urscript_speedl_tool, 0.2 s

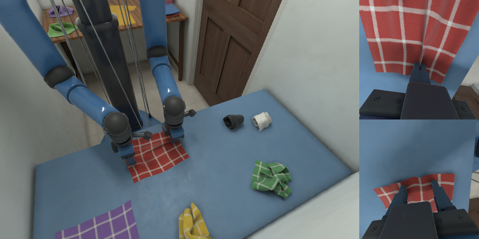R -187 673 323, 0 100 0, -36 0 93, 57. L -8 679 404, 0 100 1, -40 -1 92, 2. Base. Camera 1444, 2 79 61, 100 -2 0

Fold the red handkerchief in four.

speedl(in_tool([-0.004, 0.002, -0.007, 0.00, 0.00, 0.00]), a=5) # right
rq_move(101) # right
speedl(in_tool([0.005, 0.001, -0.065, 0.00, 0.00, 0.00]), a=5) # left
rq_move(244) # left
set_base([0.000, 0.000, 0.00])
